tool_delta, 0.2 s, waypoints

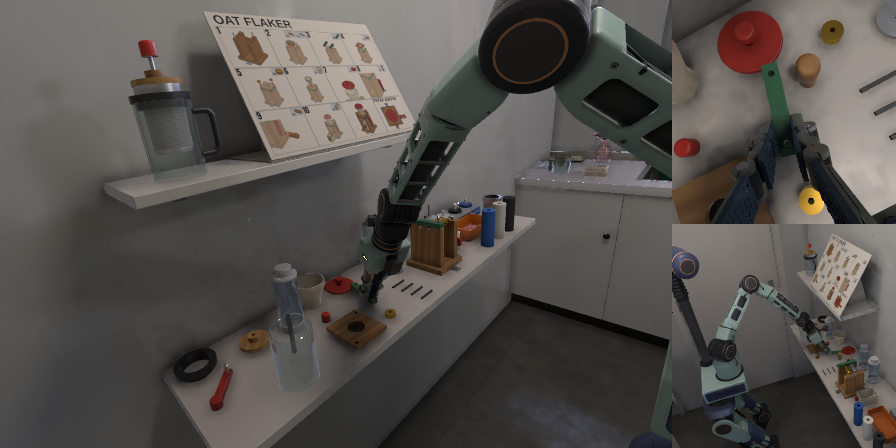R 34 438 731, -22 88 41, 87 -1 49, 17. Base. Camera 480, -4 33 94, 99 11 0

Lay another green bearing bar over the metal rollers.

R503503464500500500492
